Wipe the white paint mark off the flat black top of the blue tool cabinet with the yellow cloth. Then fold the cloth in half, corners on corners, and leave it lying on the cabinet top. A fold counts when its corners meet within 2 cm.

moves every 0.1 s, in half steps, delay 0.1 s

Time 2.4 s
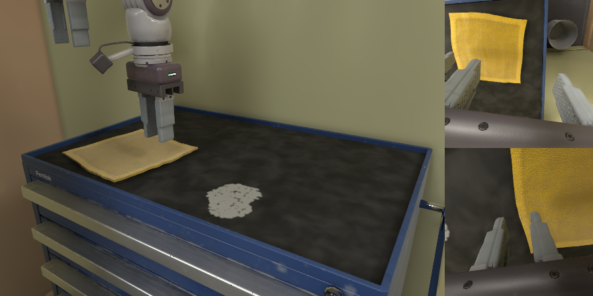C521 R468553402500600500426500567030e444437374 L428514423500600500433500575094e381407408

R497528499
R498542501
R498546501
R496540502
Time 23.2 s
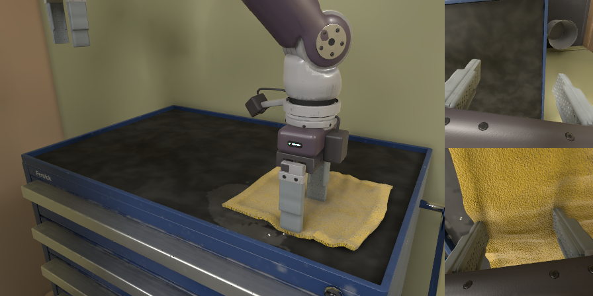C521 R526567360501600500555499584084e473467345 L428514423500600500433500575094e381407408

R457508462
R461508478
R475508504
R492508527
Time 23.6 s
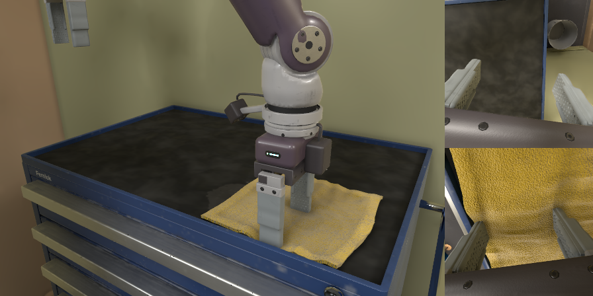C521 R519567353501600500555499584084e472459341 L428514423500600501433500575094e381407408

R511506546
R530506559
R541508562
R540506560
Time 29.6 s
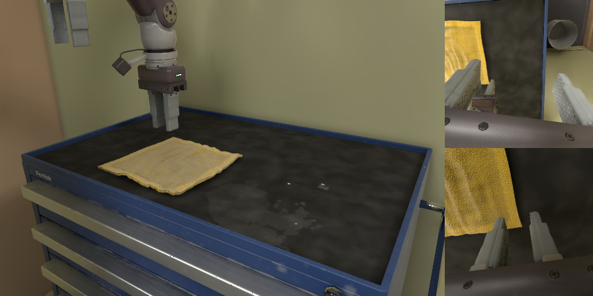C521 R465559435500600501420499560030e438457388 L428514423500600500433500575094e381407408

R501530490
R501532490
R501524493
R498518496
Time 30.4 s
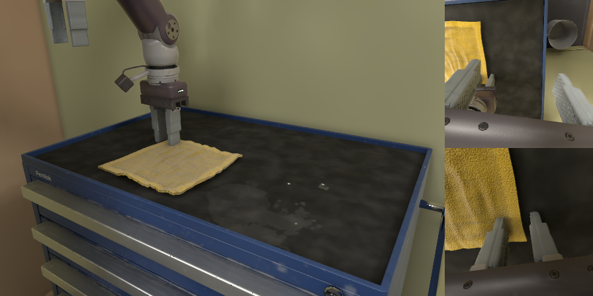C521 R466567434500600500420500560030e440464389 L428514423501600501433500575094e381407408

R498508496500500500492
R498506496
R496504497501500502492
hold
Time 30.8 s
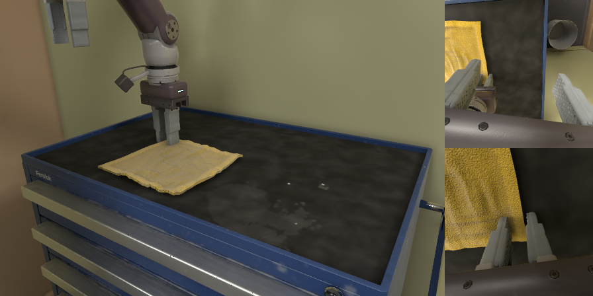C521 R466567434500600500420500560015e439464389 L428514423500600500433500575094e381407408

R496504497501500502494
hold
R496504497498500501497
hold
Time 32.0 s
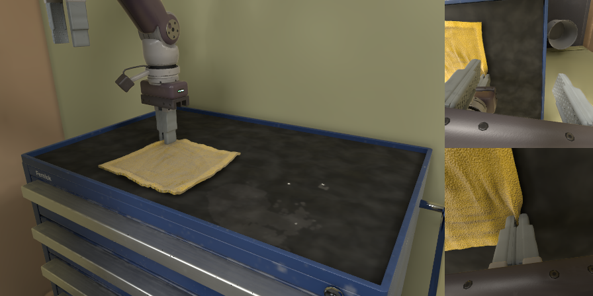C521 R466567434500600500420500560004e440464389 L428514423500600500433500575094e381407408

hold
hold
R498486496
R502472495
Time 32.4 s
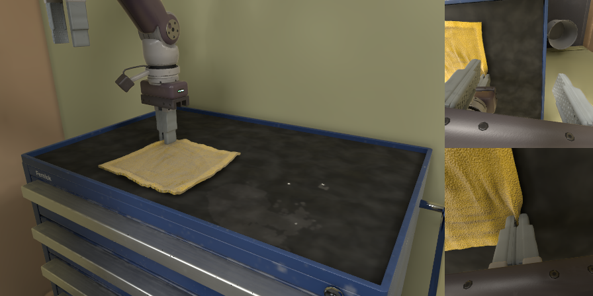C521 R466566433500600500420500560004e440464389 L428514423500600500433500575094e381407408

R514454488
R525442479
R540438469500498500500
R551444461
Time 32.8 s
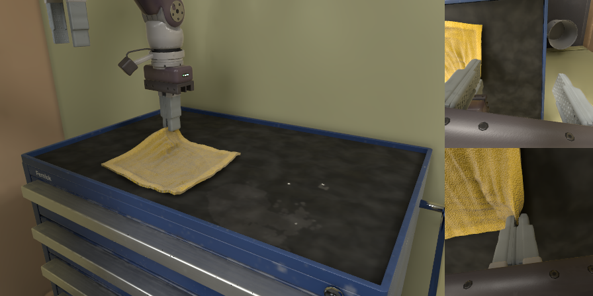C521 R471555430500600500420500559003e442454385 L428514424501600500433500575094e381407408

R564460454498496501500
R569480451
R569506451
R562526455499498498500
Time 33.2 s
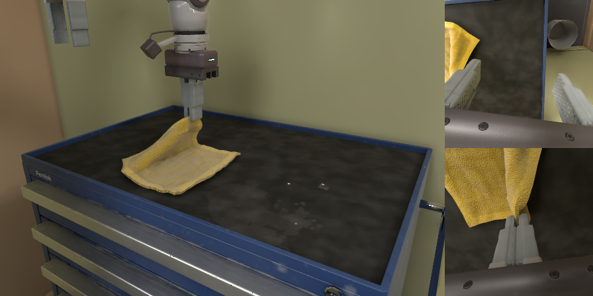C521 R484550421499600500418499558003e447451380 L428514423501600500433500575094e381407408

R551540461
R542546468501498497500
R531544477502498499500
R521538484500498500500
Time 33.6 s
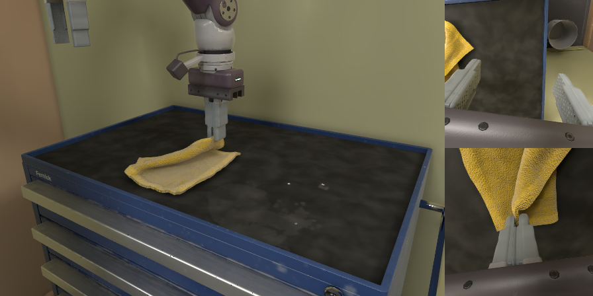C521 R495559414499600500418499557003e454458376 L428514423501600500433500575094e381407408

R512526489
R505516493
R501506497
hold
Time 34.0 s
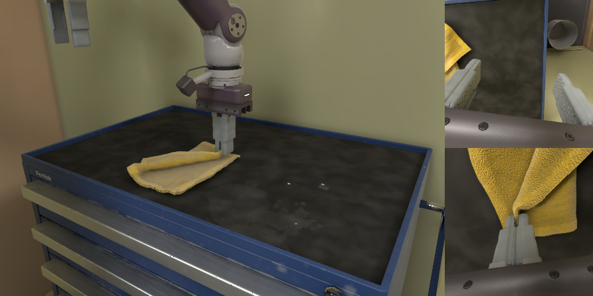C521 R497564412499600500417499556003e457465375 L428514423500600500433500575094e381407408

hold
hold
hold
hold
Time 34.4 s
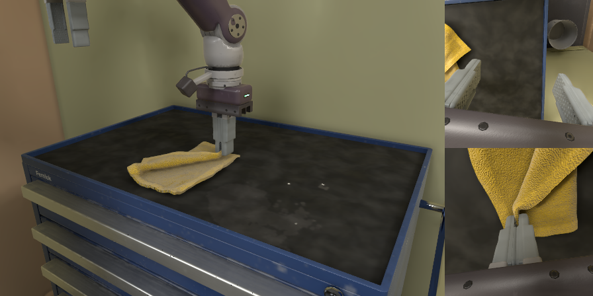C521 R497564412499600500417499556003e457465375 L428514423500600500433500575094e381407408

R496498500
hold
hold
hold
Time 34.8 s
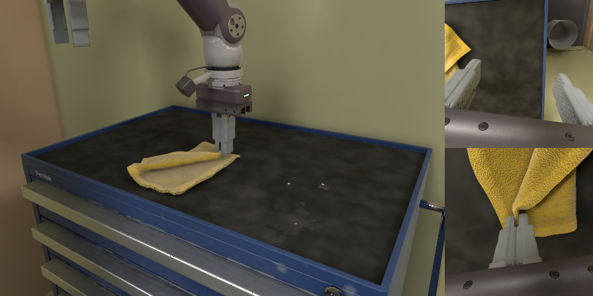C521 R497564412499600500417499556003e457465375 L428514423500600500433500575094e381407408

R497498499500500500527
hold
hold
hold
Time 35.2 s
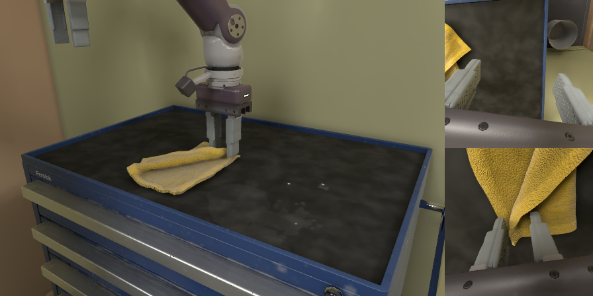C521 R497564412499600500417499556030e457465375 L428514423500600500433500575094e381407408

R497494499
R497488499
R496478497
R493470499
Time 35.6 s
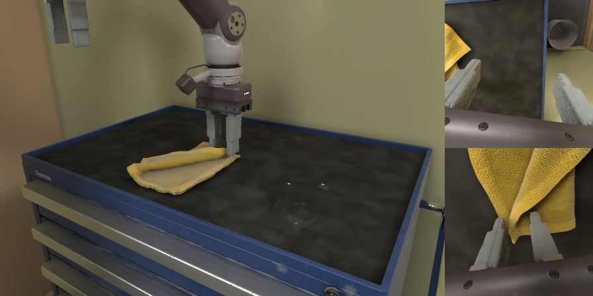C521 R497563412499600500417499556030e457464375 L428514423500600500433500575094e381407408

R481462499
R463456499
R441460500499502498500
R420472503499506498500
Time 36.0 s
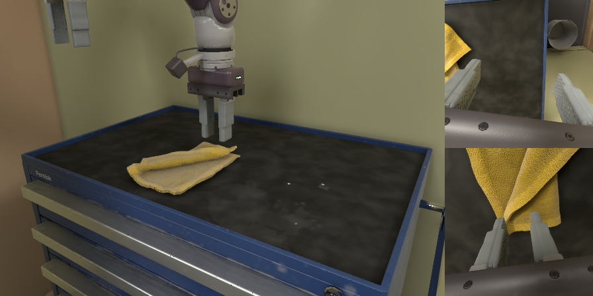C521 R490555412500600500418500557030e453452375 L428514423500600500433500575094e381407408

R403486502500510500500
R398496501501512502500
R402506501500510500500
R411516500500510500500
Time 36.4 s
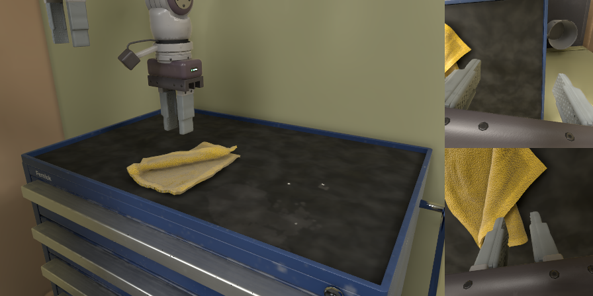C521 R471554413501600500422501563030e443443378 L428514423500600500433500575094e381407408

R429520500
R452516499501504502500
R474508498
R489502501
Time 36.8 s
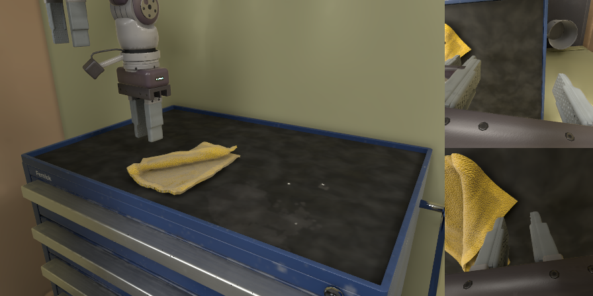C521 R460557413501600500425500566030e438443380 L428514424500600500433500575094e381407408

hold
hold
R499498498
hold
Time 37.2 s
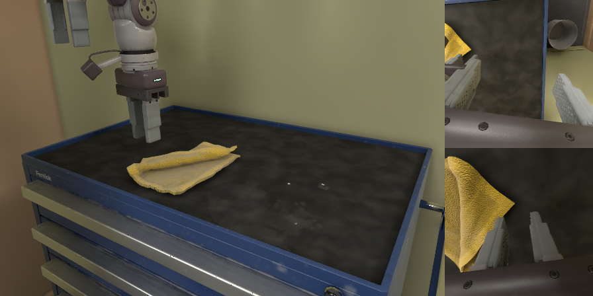C521 R460557413500600500424500566030e438443380 L428514423500600500433500575094e381407408

R498500496
R495512491496498497500
R494528485494496494500
R492536481493494492500
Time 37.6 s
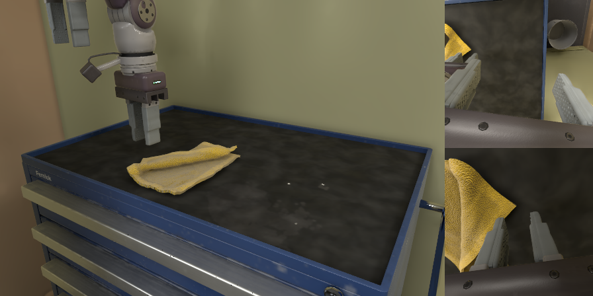C521 R459560411502600498424503564030e438445381 L428514423500600500433500575094e381407408

R492534481494492494500
R493526488
R495518496499498498500
R499510498
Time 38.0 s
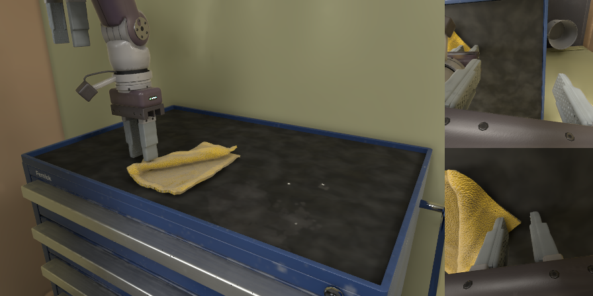C521 R459566409505600496422507562030e437448382 L428514424500600500433500575094e381407408

R499506498
hold
hold
R499502498500500500496
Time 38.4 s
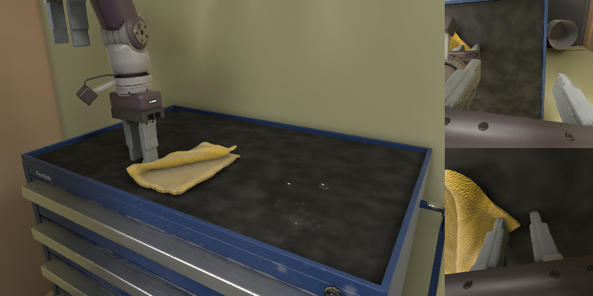C521 R459567409505600495421507561031e437450382 L428514423501600500433500575094e381407408

hold
R497502499500500500496
hold
R497502499500500500496
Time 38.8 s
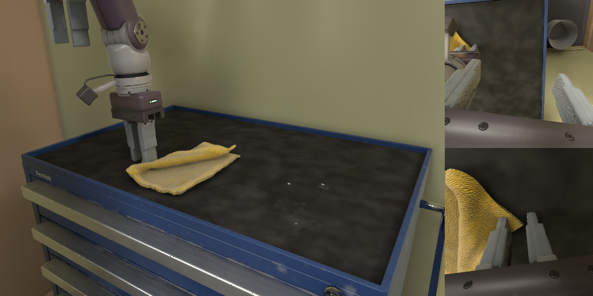C521 R459567409506600495421508561023e437450383 L428514423500600500433500575094e381407408

hold
R497502499501500502496
hold
R496504497500502500496
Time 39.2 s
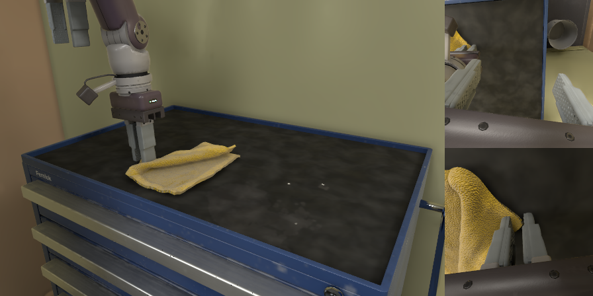C521 R459567409505600495421507561015e437450383 L428514423500600500433500575094e381407408

hold
R496504497500500500497
hold
R497504499501500502497
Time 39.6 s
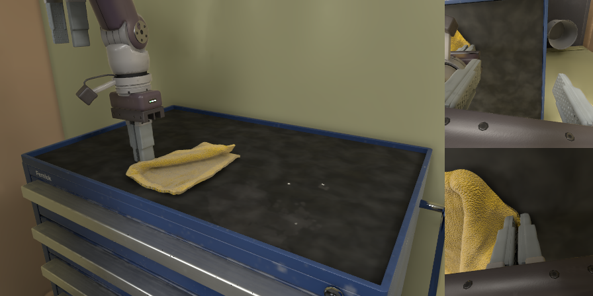C521 R459567409506600495422508562007e437450383 L428514423500600500433500575094e381407408

hold
hold
R497502499
hold
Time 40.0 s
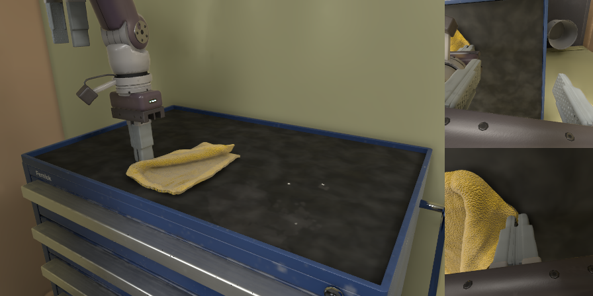C521 R459567409506600495422507562003e437450383 L428514423500600500433500575094e381407408

R497504499
hold
hold
hold
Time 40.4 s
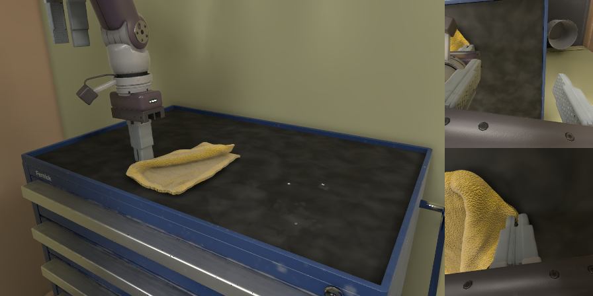C521 R459567409505600495422507562003e437450383 L428514423500600500433500575094e381407408

hold
R500486496502502499500
R501472493504504500500
R507456483511510503500
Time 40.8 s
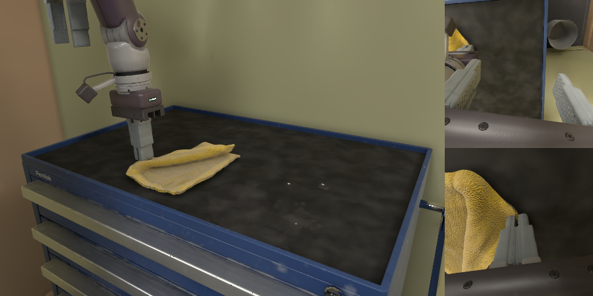C521 R459565409506600496422507562003e437449382 L428514424500600500433500575094e381407408

R513444470517516507500
R521444459525522509500
R526452452528528510500
R529466448530532513500
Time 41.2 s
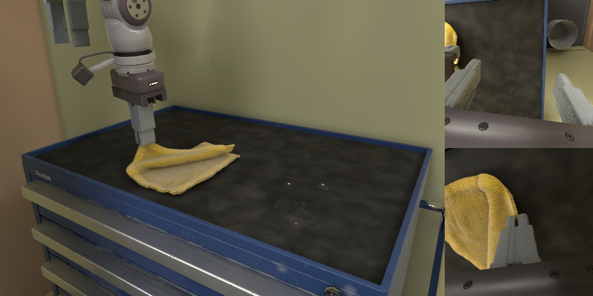C521 R463554401501599513433491574003e441435370 L428514423500600500433500575094e381407408

R529478448531532515500
R530490450532530517500
R527498449532530517500
R526510452531530520500
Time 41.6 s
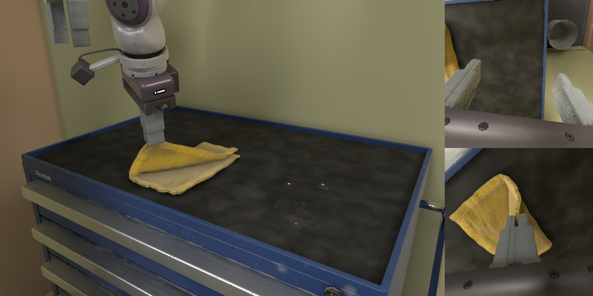C521 R470551391495593536453466582002e445437352 L428514423500600500433500575094e381407408

R526522452529528521500
R526534452525526521500
R524538455519524519500
R519536464513520516500
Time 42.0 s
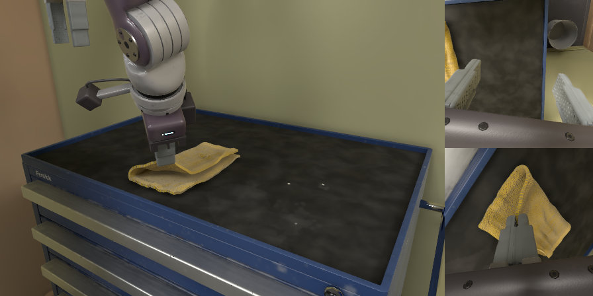C521 R476558381490584554475446580002e452448340 L428514423501600500433500575094e381407408

R514532472508516511500
R507522483504510507500
R500512491499506503500
R498504496
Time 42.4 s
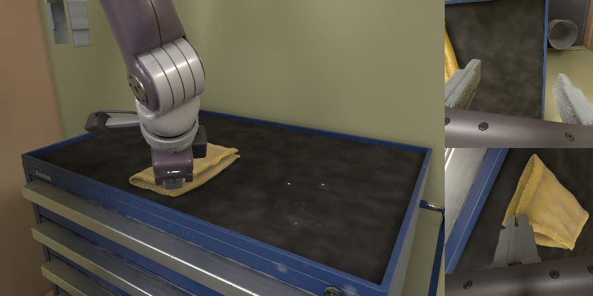C521 R478563377489581558485441580002e456454336 L428514423500600501433500575094e381407408

hold
hold
hold
R498498501500500500528
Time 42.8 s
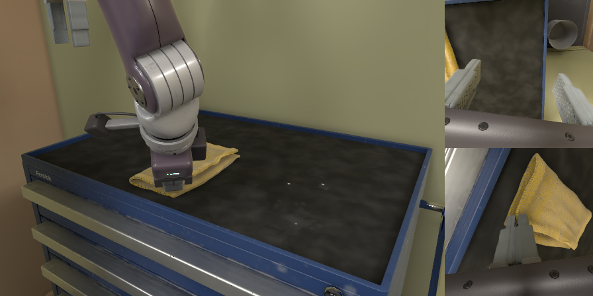C521 R478563377490581557486442580002e456454336 L428514423500600501433500575094e381407408

hold
hold
hold
R496496497
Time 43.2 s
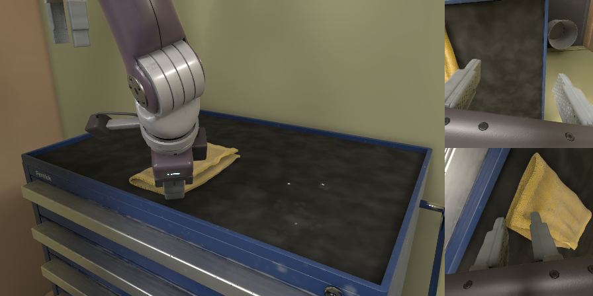C521 R478563377490581557486442580030e456454336 L428514423500600501433500575094e381407408

R499490494
R499482489
R500474484
R500464475
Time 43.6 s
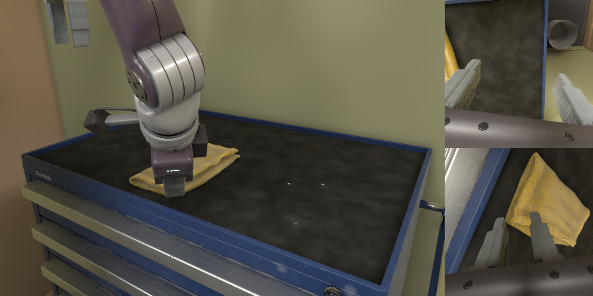C521 R479561375490581557486442580030e455452335 L428514423500600501433500575094e381407408

R503448464
R506434456
R507426451
R505434454
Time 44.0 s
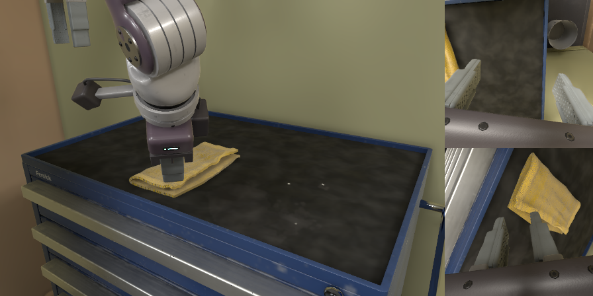C521 R480550367490581557486442580030e453444330 L428514423500600500433500575094e381407408

R504450466
R501470481
hold
R497496499
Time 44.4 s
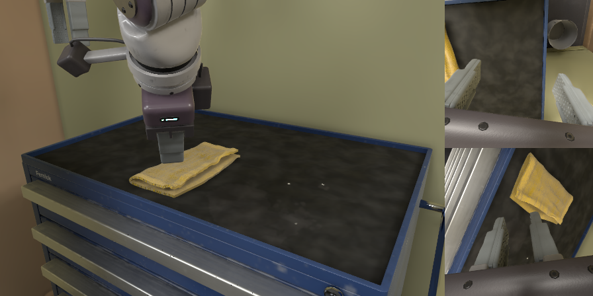C521 R481541361490581557486442580030e451436325 L428514423500600501433500575094e381407408

hold
hold
hold
hold
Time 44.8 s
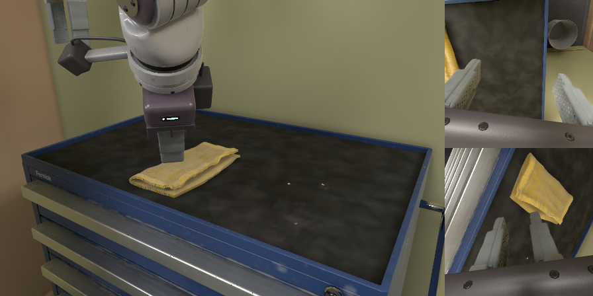C521 R481541361490581557486442580030e451435325 L428514423500600501433500575094e381407408

hold
hold
hold
hold
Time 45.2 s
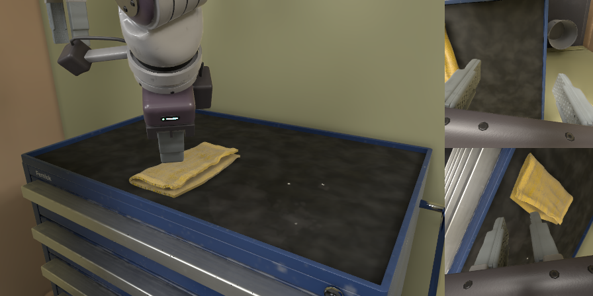C521 R481541361490581557486442580030e451435325 L428514423500600501433500575094e381407408

hold
hold
hold
hold
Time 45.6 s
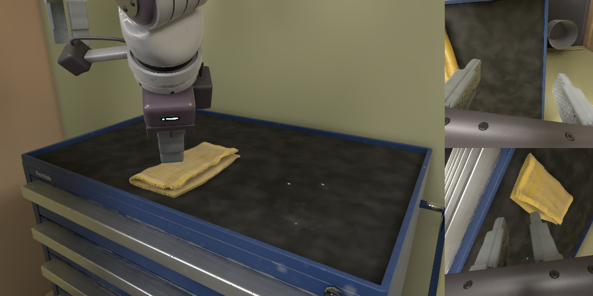C521 R481541361490581557486442580030e451435325 L428514423500600501433500575094e381407408

hold
hold
hold
hold
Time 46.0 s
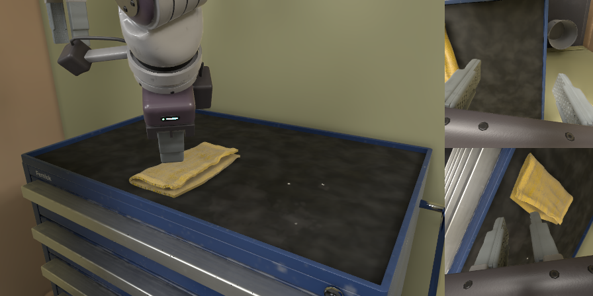C521 R481541361490581557486442580030e451435325 L428514423500600501433500575094e381407408

done
